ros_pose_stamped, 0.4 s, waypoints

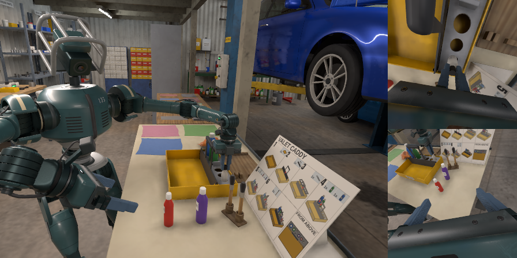R 612 -188 270, 14 81 -58, 99 -17 0, 110. L 566 360 116, 0 -1 -100, 66 75 -1, 15. Base. Camera 1032 -444 588, -60 74 -31, 77 64 4
right_pose: {position: {x: 0.6124, y: -0.1880, z: 0.2704}, orientation: {x: -0.677, y: -0.574, z: -0.352, w: 0.296}}
right_gripper: {position: 0.1100}
left_pose: {position: {x: 0.5662, y: 0.3602, z: 0.1160}, orientation: {x: -0.354, y: -0.935, z: 0.003, w: 0.001}}
left_gripper: {position: 0.0148}
base: {forward: 0.0000, left: 0.0000, turn_left: 0.000}

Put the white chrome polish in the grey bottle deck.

right_pose: {position: {x: 0.6121, y: -0.1882, z: 0.2710}, orientation: {x: -0.677, y: -0.574, z: -0.352, w: 0.296}}
left_pose: {position: {x: 0.5654, y: 0.3597, z: 0.1160}, orientation: {x: -0.354, y: -0.935, z: 0.004, w: 0.001}}
left_gripper: {position: 0.0089}
base: {forward: 0.0001, left: 0.0000, turn_left: 0.000}
